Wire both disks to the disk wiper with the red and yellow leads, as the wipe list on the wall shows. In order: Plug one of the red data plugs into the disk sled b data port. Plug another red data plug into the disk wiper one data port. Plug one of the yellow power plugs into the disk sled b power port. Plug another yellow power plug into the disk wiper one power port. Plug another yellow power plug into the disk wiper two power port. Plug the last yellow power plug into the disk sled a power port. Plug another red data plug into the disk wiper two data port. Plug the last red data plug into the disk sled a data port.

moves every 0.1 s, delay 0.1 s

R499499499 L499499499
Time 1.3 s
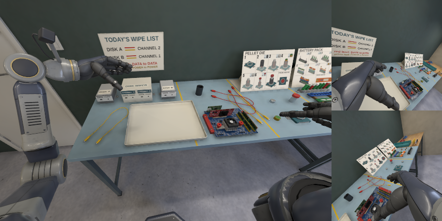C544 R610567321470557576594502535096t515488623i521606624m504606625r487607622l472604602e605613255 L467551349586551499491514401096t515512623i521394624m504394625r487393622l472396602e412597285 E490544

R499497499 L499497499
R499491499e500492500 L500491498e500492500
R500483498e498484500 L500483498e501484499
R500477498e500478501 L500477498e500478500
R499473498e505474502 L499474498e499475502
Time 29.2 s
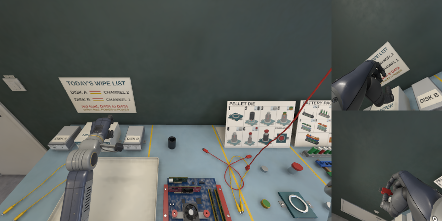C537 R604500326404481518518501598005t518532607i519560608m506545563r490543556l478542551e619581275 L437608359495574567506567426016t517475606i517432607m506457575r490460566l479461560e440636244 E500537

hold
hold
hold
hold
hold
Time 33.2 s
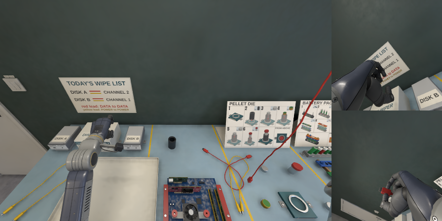C537 R604500326404481518518501598005t518532607i519560608m506545563r490543556l478542551e619581275 L437608359495574567506567426016t517475606i517432607m506457575r490460566l479461560e440636244 E500537

hold
hold
hold
hold
hold
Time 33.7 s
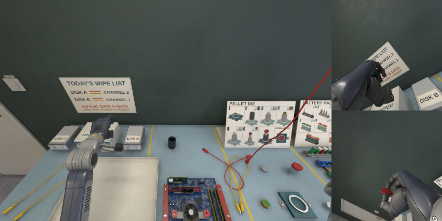C537 R604500326404481518518501598005t518532607i519560608m506545563r490543556l478542551e619581275 L437608359495574567506567426016t517475606i517432607m506457575r490460566l479461560e440636244 E500537

hold
hold
hold
hold
hold
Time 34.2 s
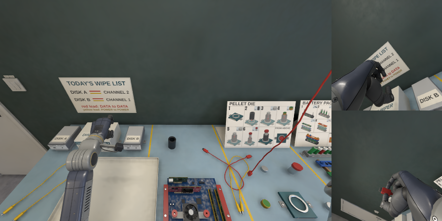C537 R604500326404481518518501598005t518532607i519560608m506545563r490543556l478542551e619581275 L437608359495574567506567426016t517475606i517432607m506457575r490460566l479461560e440636244 E500537

hold
hold
hold
hold
hold
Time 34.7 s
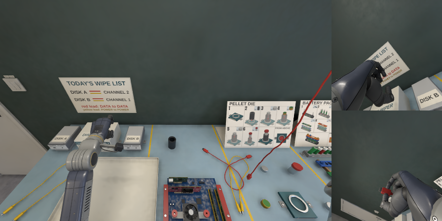C537 R604500326404481518518501598005t518532607i519560608m506545563r490543556l478542551e619581275 L437608359495574567506567426016t517475606i517432607m506457575r490460566l479461560e440636244 E500537

hold
hold
hold
hold
hold
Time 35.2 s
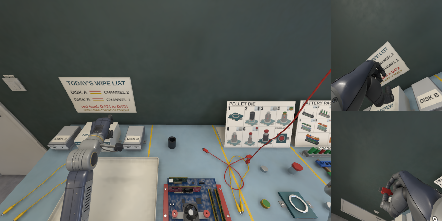C537 R604500326404481518518501598005t518532607i519560608m506545563r490543556l478542551e619581275 L437608359495574567506567426016t517475606i517432607m506457575r490460566l479461560e440636244 E500537

hold
hold
hold
hold
hold
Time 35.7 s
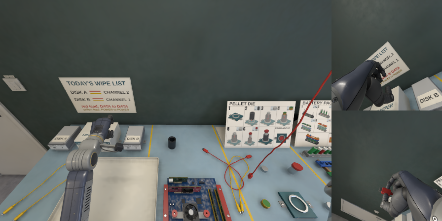C537 R604500326404481518518501598005t518532607i519560608m506545563r490543556l478542551e619581275 L437608359495574567506567426016t517475606i517432607m506457575r490460566l479461560e440636244 E500537

hold
hold
hold
hold
hold
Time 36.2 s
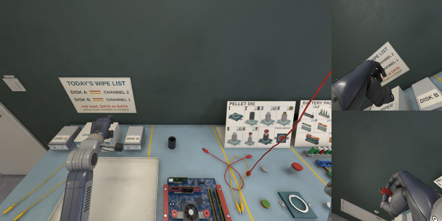C537 R604500326404481518518501598005t518532607i519560608m506545563r490543556l478542551e619581275 L437608359495574567506567426016t517475606i517432607m506457575r490460566l479461560e440636244 E500537

hold
Rt501504498
hold
hold
hold
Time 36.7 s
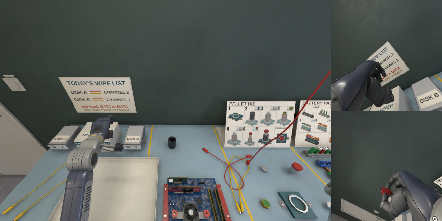C537 R604500326404481518518501598005t519532607i519560608m506545563r490543556l478542551e619581275 L437608359495574567506567426016t517475606i517432607m506457575r490460566l479461560e440636244 E500537

hold
hold
hold
hold
hold
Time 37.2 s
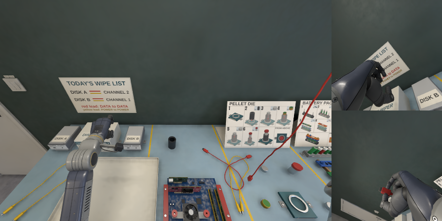C537 R604500326404481518518501598005t519532607i519560608m506545563r490543556l478542551e619581275 L437608359495574567506567426016t517475606i517432607m506457575r490460566l479461560e440636244 E500537

hold
hold
hold
hold
hold
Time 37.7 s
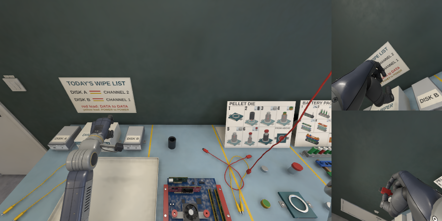C537 R604500326404481518518501598005t519532607i519560608m506545563r490543556l478542551e619581275 L437608359495574567506567426016t517475606i517432607m506457575r490460566l479461560e440636244 E500537

hold
hold
hold
hold
hold
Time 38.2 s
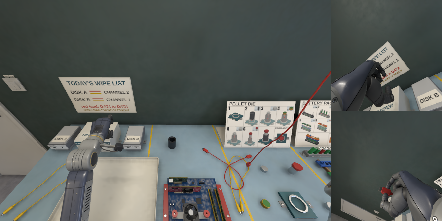C537 R604500326404481518518501598005t519532607i519560608m506545563r490543556l478542551e619581275 L437608359495574567506567426016t517475606i517432607m506457575r490460566l479461560e440636244 E500537

hold
hold
hold
hold
R485496499
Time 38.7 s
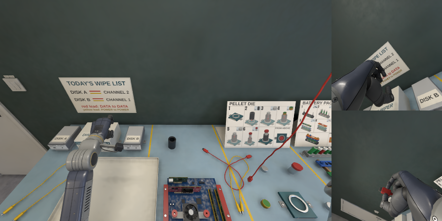C537 R604500326404481518518501598005t519532607i519560608m506545563r490543556l478542551e619581275 L437608359495574567506567426016t517475606i517432607m506457575r490460566l479461560e440636244 E500537

R473492502
R473491514
R479491528
R483491535
R484492535
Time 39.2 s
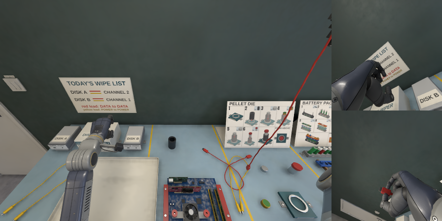C537 R594497333403481518518501598005t519532607i519560608m506545563r490543556l478542551e616580280 L437608359495574567506567426016t517475606i517432607m506457575r490460566l479461560e440636245 E500537

R483492529t500505498i501492495
R480491523t500504498i501493495
R477490515
R473491508e495495507
R470492502
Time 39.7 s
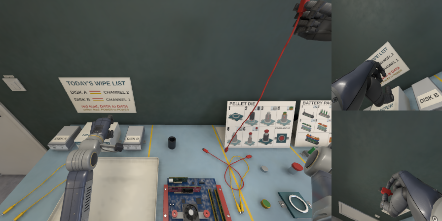C537 R584493349403481517518501598005t519532607i519560608m506545563r490543556l478542551e611575288 L437608359495574567506567426016t517475606i517432607m506457575r490460566l479461560e440636244 E500537

R470492501
R474492510
R479492519
R487495514
hold
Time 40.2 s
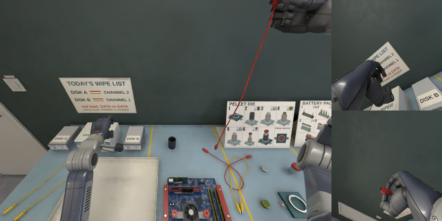C537 R569489356403481518518501598005t519532607i519560608m506545563r490543556l478542551e606572293 L437609359495574567506567426016t517475606i517432607m506457575r490460566l479461560e441636244 E500537

R500499498
hold
hold
hold
hold
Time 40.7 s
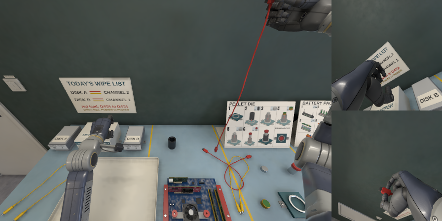C537 R569489356403481518518501598005t519532607i519560608m506545563r490543556l478542551e606572293 L437609359495574567506567426016t517475606i517432607m506457575r490460566l479461560e440636244 E500537

R500500499
hold
hold
hold
hold
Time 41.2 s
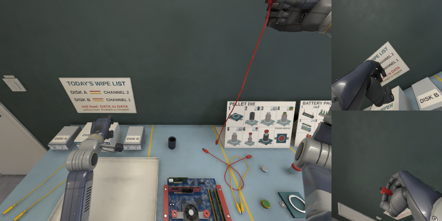C537 R569489356404481518518501598005t519532607i519560608m506545563r490543556l478542551e606572293 L437609359495574567506567426016t517475606i517432607m506457575r490460566l479461560e440636244 E500537

hold
hold
hold
B500501500
B499505500
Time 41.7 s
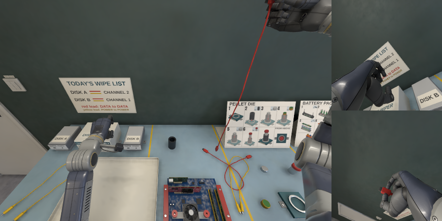C537 R569489356403481518518501598005t519532607i519560608m506545563r490543556l478542551e606572293 L437609359495574567506567426016t517475606i517432607m506457575r490460566l479461560e440636244 E500537

B498512500
B497519499
B496526499
B495532500
Rt499505498i501493497 B495537500
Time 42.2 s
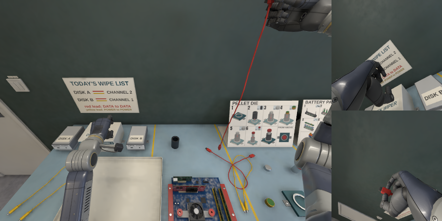C537 R569489356404481518518501598005t519532607i519560608m506545563r490543556l478542551e605572293 L436609359494574567506567426016t517475606i517432607m506457575r490460566l479461560e439636244 E500537

B494542499
B493548499
B492552499
B492556499
B491560499
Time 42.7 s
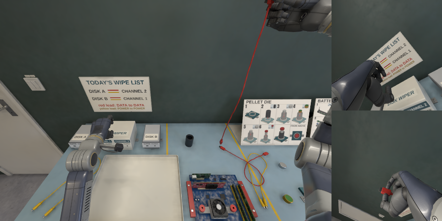C537 R569489356404481518518501598005t518532607i519560608m506545563r490543556l478542551e606572293 L436609359494574567506567426016t517475606i517432607m506457575r490460566l479461560e440636244 E500537

B491564499
B490567498
R498499499 B490568498
B490569499
B490570499
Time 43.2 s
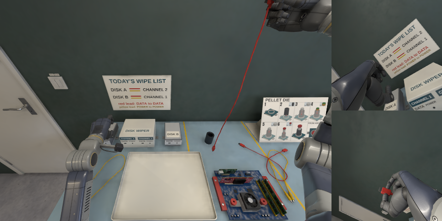C537 R569489356403481518518501598005t518532607i519560608m506545563r490543556l478542551e606572293 L436609359495574567506567426016t517475606i517432607m506457575r490460566l479461560e440636244 E500537

B490571498
B490570498
B490569499
B490567499
B490565499
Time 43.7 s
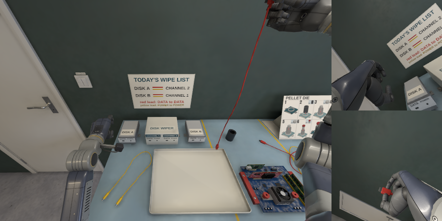C537 R569489356403481518518501598005t518532607i519560608m506545563r490543556l478542551e607572293 L437609359495574567506567426016t517475606i517432607m506457575r490460566l479461560e441636244 E500537

B490562499
B491559499
B492555499
B493550499
B493545499
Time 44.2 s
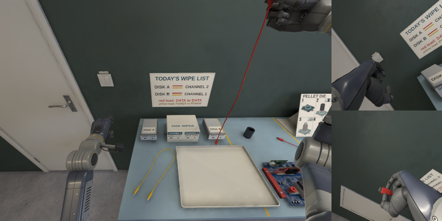C537 R569489356403481518518501598005t518532607i519560608m506545563r490543556l478542551e607572293 L437609359495574567506567426016t517475606i517432607m506457575r490460566l479461560e441636244 E500537

B494540499
B495534499
B496528499
B497522500
B498516500
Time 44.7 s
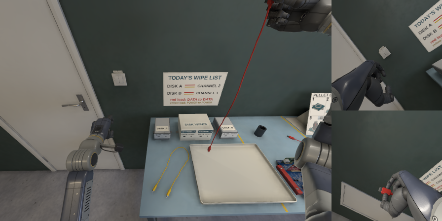C537 R569489356403481518518501598005t518532607i519560608m506545563r490543556l478542551e607572293 L437609359495574567506567426016t517475606i517432607m506457575r490460566l479461560e441636244 E500537

B499509500
hold
hold
hold
hold
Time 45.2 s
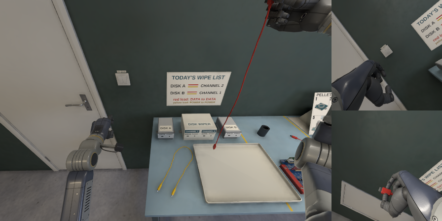C537 R569489356403481518518501598005t518532607i519560608m506545563r490543556l478542551e607572293 L437609359495574567506567426016t517475606i517432607m506457575r490460566l479461560e441636244 E500537

hold
hold
hold
hold
hold
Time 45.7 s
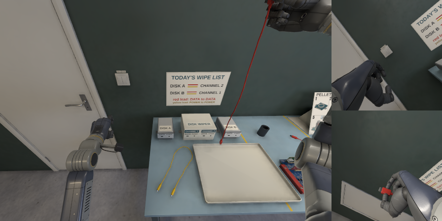C537 R569489356403481518518501598005t518532607i519560608m506545563r490543556l478542551e607572293 L437609359495574567506567426016t517475606i517432607m506457575r490460566l479461560e441636244 E500537

hold
hold
hold
hold
hold
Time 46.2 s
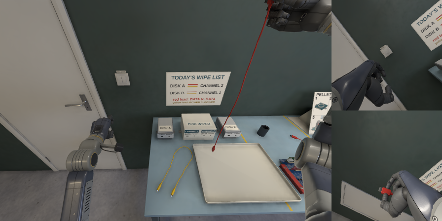C537 R569489356403481518518501598005t518532607i519560608m506545563r490543556l478542551e606572293 L437609359495574567506567426016t517475606i517432607m506457575r490460566l479461560e440636244 E500537

hold
hold
hold
hold
hold
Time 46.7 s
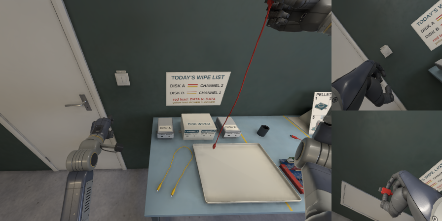C537 R569489356403481518518501598005t518532607i519560608m506545563r490543556l478542551e606572293 L437609359495574567506567426016t517475606i517432607m506457575r490460566l479461560e440636244 E500537

hold
hold
hold
hold
hold
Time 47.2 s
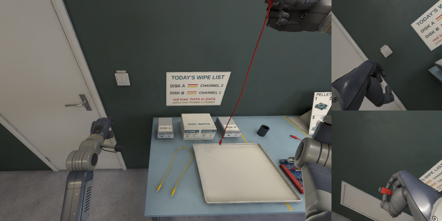C537 R569489356403481518518501598005t518532607i519560608m506545563r490543556l478542551e606572293 L437609359495574567506567426016t517475606i517432607m506457575r490460566l479461560e440636244 E500537

hold
hold
R497501487
R494503476
R491503471
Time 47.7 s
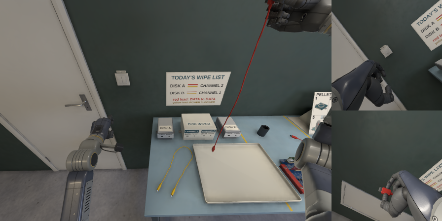C537 R569489354403481518518501598005t518532607i519560608m506545563r490543556l478542551e607573292 L437609359495574567506567426016t517475606i517432607m506457575r490460566l479461560e441636244 E500537

R489503472500499500500
R492503475
R496504479t500505497
R501504483
R505503485501499500500
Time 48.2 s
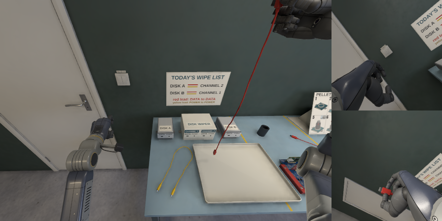C537 R565491341403481518518501598005t518532607i519560608m506545563r490543556l478542551e609578289 L437609359495574567506567426016t517475606i517432607m506457575r490460566l479461560e441636244 E500537

R508503485
R509503484
R507503482500499499500e506505491
R502503479e506505491
R494503474e505505492
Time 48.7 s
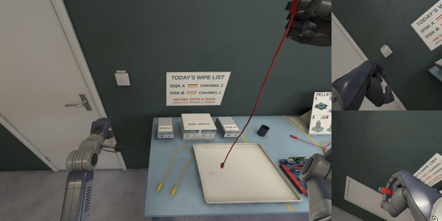C537 R569494333403481516517500599005t518532607i519560608m506545563r490543556l478542551e611582285 L437609359495574567506567426016t517475606i517432607m506457575r490460566l479461560e440636244 E500537

R487507472e503509492
R490524481500499499500
R497541493500499497500
R508548498500499495500t501505497
R517547497499500494500t501506497i501492496
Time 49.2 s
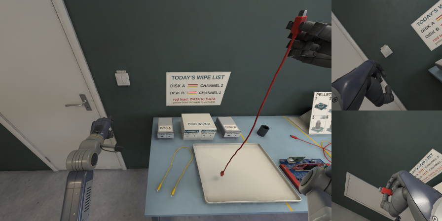C537 R566505323403483516516500599005t518532607i519560608m506545563r490543556l478542551e611592280 L437609359495574567506567426016t517475606i517432607m506457575r490460566l479461560e441636244 E500537

R524544494499500492500t501508496i501491495
R528540493499500491500t500509495i501490494
R530539494498500491500t501511495i502489494
R530539496497501490500t500512494i502487493
R527541499497504489500t501513493e500511481
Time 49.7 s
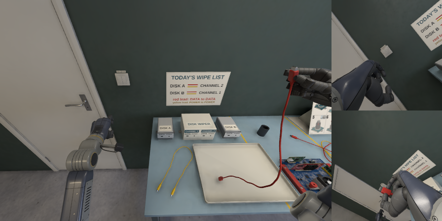C537 R580530321401496516516500599005t519532607i518560608m506545563r490543556l478542551e607606270 L437609359495574567506567426016t517475606i517432607m506457575r490460566l479461560e440636244 E500537

R524542502496507488500i502487492e499512481
R519542505495509488500t500511494i502489493e496513484
R516542508495511488500t501512494i503487493e493514486
R513542510494512488500t500513493i503487492e490515486
R512542510494513488500
